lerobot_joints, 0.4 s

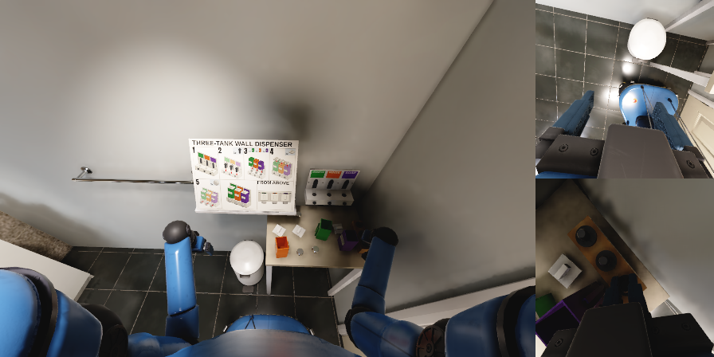R joints 33 6 87 1 -71 -3, 484 -470 80, 32 -19 -93, -50 -87 1, 14. L joints 17 -8 121 2 -107 -16, 382 300 166, 10 0 -99, 0 -100 0, 94. Torso joints 800. Base. Camera 110 2 926, 68 2 -74, 3 -100 0
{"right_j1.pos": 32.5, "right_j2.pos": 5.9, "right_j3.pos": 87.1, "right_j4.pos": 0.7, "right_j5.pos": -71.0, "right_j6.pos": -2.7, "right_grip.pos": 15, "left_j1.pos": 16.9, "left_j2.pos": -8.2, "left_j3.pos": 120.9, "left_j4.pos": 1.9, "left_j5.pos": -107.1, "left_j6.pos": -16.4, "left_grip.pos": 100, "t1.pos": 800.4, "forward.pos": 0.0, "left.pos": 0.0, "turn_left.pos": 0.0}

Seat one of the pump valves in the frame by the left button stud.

{"right_j1.pos": 32.3, "right_j2.pos": 6.3, "right_j3.pos": 96.9, "right_j4.pos": 0.6, "right_j5.pos": -81.2, "right_j6.pos": -2.4, "right_grip.pos": 0, "left_j1.pos": 16.9, "left_j2.pos": -8.2, "left_j3.pos": 120.9, "left_j4.pos": 1.9, "left_j5.pos": -107.1, "left_j6.pos": -16.4, "left_grip.pos": 100, "t1.pos": 800.4, "forward.pos": 0.0, "left.pos": 0.0, "turn_left.pos": 0.0}
